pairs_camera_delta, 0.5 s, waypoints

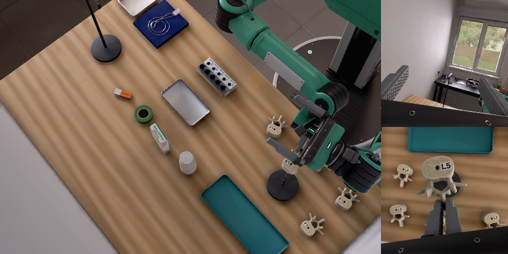R 316 64 1505, -19 65 74, -80 -54 27, 6. L 217 -14 1205, -83 -56 2, 55 -80 24, 110. Camera 1657, -6 -37 -93

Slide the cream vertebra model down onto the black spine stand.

R: position x=+6 y=+48 z=+123 rotation rx=-0.1 ry=+0.0 rz=+0.0 grip=-5 | L: position x=+0 y=+0 z=+0 rotation rx=+0.0 ry=+0.1 rz=+0.0
